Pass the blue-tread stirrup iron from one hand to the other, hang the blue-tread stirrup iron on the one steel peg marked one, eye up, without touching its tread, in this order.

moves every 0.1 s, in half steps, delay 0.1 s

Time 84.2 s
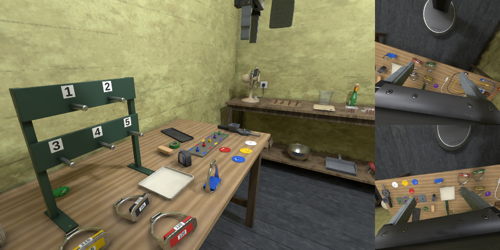C518 R543487396500600500453500412110e605419389 L515492291500600500453500412110e523402226

hold
B504500496
B515500486
B530499472
R494504508 B544498458
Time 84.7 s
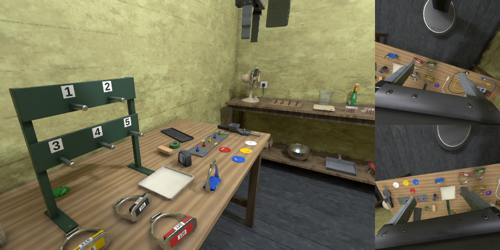C518 R544486400500600501450500414110e605419392 L513491296500600501450500413110e517402232

B555498449
B561497445
R499504504 L498500506 B563497442
L504498500 B559497444
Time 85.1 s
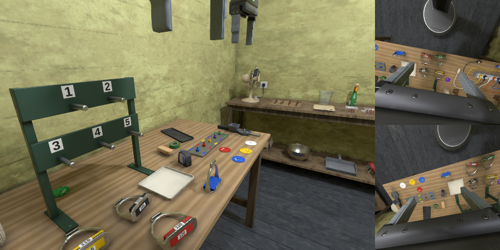C518 R544487420500600500439500421110e605419401 L499492321500600500439500421110e499402251

B552498452
B541498461
R502496495 B528499474
B513499489
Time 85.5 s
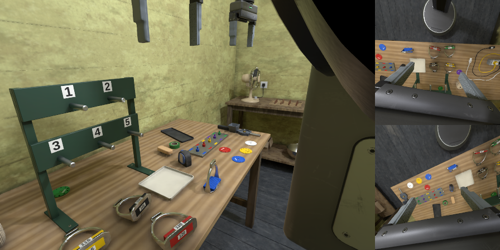C518 R549488438500600499428500430110e607419412 L491492347500600499429500430110e479402281

R501494492 L502498490
hold
hold
L500500500
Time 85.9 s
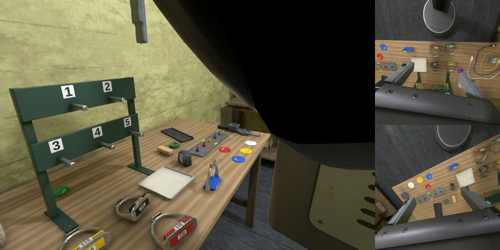C518 R549487437500600500428500430110e606419412 L491492346500600500428500430110e478402282

R498504506
hold
hold
hold
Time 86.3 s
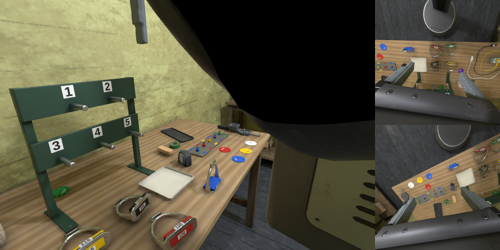C518 R549488438500600500428500430110e606419412 L491492347500600500428500430110e478402282

R508500501501496503500 L504506501501496498500 B500500500
R514506514502490505497e525500497 L506518511501490496500
R527514530504482510500e550500494 L511538526500480494500
R541518542509472514500e574508497 L518556535500470489500
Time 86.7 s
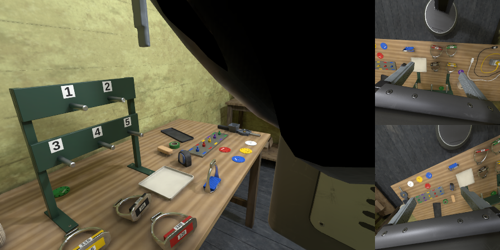C518 R551488439498600501431499427110e608419413 L491494348502600501431501427110e477403283

R560524554513462522496e604530509 L524578546501458486500
R574528564513454527494e622552519 L532592556503448482491
R581532573514448529500e630570520 L533602563503442482500
R582532576516446530496 L535606568504440480482
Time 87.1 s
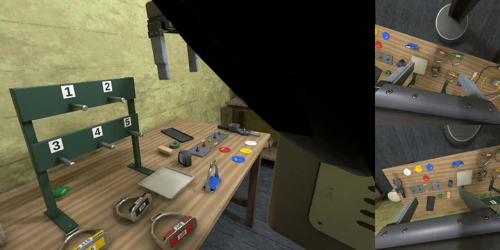C518 R562492449483598505452496412101e626424414 L496509357511599503455507411105e470411295

R578534574519446529500 L533608569504440480500
R574536568520446530497 L533608569504440480490
R562540559521446528500 L531606568504440480500
R551548551526446527496 L532606566504440480491
